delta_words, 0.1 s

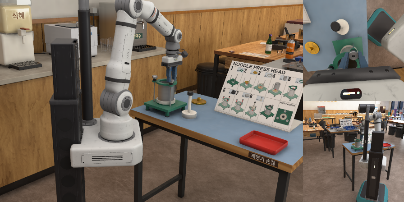R 115 460 1740, 0 100 -1, -71 -1 -71, 29. Base. Camera 656, 1 32 95, 100 -3 0

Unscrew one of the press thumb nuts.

R up 1 ccw 31 close 28 B500500500
